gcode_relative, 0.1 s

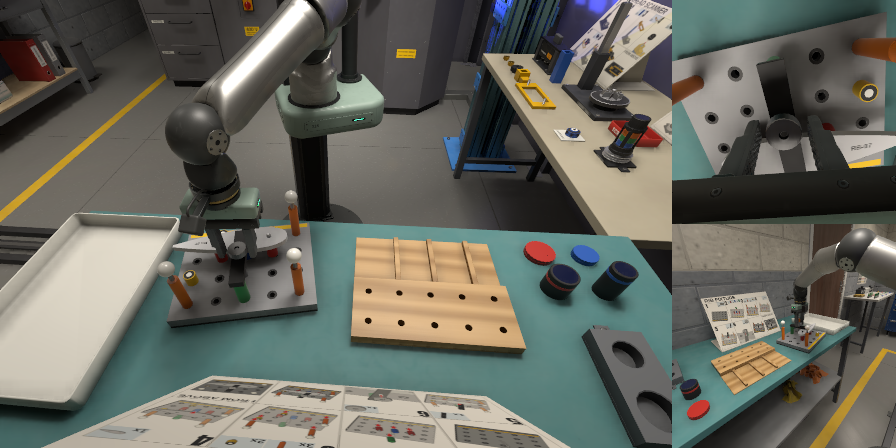R 627 -276 101, 0 0 -100, -27 -96 0, 44. Base. Camera 1044 -209 538, -69 19 -70, 27 96 -1

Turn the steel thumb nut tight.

G91 G1 X0.0 Y0.0 Z0.0 A0.0 B-0.1 C5.9 S43.8
